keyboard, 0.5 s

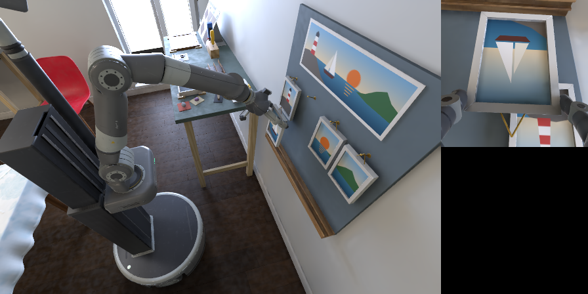R 218 605 704, 73 66 17, -23 0 97, 119, tips 0 -74 176, 30 124 157, 0 69 179, -30 124 157. Base. Camera 1631, -5 76 65, 100 6 0

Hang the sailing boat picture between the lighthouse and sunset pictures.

> d23 r83 s56 k1 j3 x15
